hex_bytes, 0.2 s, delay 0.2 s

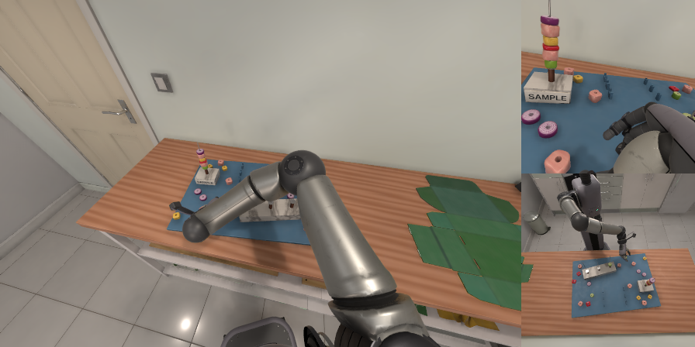R -190 545 356, -46 81 37, 62 0 79, 27, tips 13 12 104, 12 67 105, 5 36 62, -8 34 55. Base. Camera 636, 0 72 70, 100 0 0

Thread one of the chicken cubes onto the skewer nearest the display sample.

7F8804871800800800AA1800800800800800800800800800800800800800800800
